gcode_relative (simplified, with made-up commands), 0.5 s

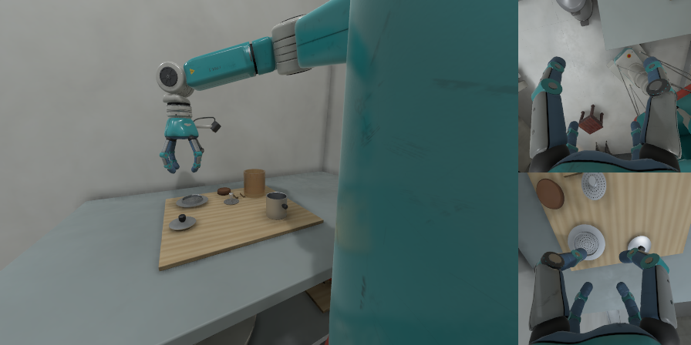R 531 -384 135, 0 1 -100, 0 100 1, 63, tips 0 -41 123, 35 0 122, 0 35 122, -35 0 122. L 410 86 306, 0 0 -100, 0 -100 0, 126, tips 0 73 123, 73 0 123, 0 -73 123, -73 0 123. Head -60 14. Camera 124 -81 232, 49 -84 -23, -87 -50 0

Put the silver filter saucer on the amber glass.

T1 G91 G1 X34.1 Y-25.3 Z-62.1 A0.0 B0.0 C0.0 S75.8
T1 M100 (thumb) 0.0 -12.1 1.7
T1 M100 (index) 17.9 0.0 3.0
T1 M100 (middle) 0.0 17.9 3.0
T1 M100 (ring) -17.9 0.0 3.0
